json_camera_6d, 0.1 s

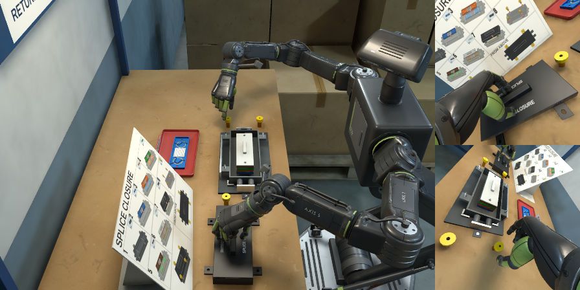R 38 -124 1621, 2 78 63, -37 59 -72, 38, tips 15 11 124, 15 83 125, 7 44 74, -10 40 66, -21 39 60. L 43 249 1199, 2 78 63, 100 1 -4, 35, tips 15 -21 125, 24 -70 125, 7 -71 125, -10 -40 66, -21 -39 59. Base. Camera 996, -2 -78 -63
{"right": {"position": [0.038, -0.124, 1.621], "rotation": [0.931, 0.216, -0.295, -0.365, 0.594, -0.717], "gripper": 0.038, "thumb": [0.015, 0.011, 0.124], "index": [0.015, 0.083, 0.125], "middle": [0.007, 0.044, 0.074], "ring": [-0.010, 0.040, 0.066], "little": [-0.021, 0.039, 0.060]}, "left": {"position": [0.043, 0.249, 1.199], "rotation": [0.038, -0.630, 0.776, 0.999, 0.005, -0.045], "gripper": 0.035, "thumb": [0.015, -0.021, 0.125], "index": [0.024, -0.070, 0.125], "middle": [0.007, -0.071, 0.125], "ring": [-0.010, -0.040, 0.066], "little": [-0.021, -0.039, 0.059]}, "base": [0.000, 0.000, 0.000]}

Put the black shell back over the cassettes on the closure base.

{"right": {"position": [0.038, -0.124, 1.621], "rotation": [0.931, 0.216, -0.295, -0.365, 0.594, -0.717], "gripper": 0.038, "thumb": [0.015, 0.010, 0.124], "index": [0.015, 0.082, 0.125], "middle": [0.007, 0.044, 0.074], "ring": [-0.010, 0.040, 0.066], "little": [-0.021, 0.039, 0.060]}, "left": {"position": [0.043, 0.249, 1.199], "rotation": [0.039, -0.630, 0.776, 0.999, 0.006, -0.045], "gripper": 0.032, "thumb": [0.015, -0.023, 0.124], "index": [0.024, -0.071, 0.125], "middle": [0.007, -0.070, 0.125], "ring": [-0.011, -0.040, 0.066], "little": [-0.021, -0.039, 0.059]}, "base": [0.000, 0.000, 0.000]}
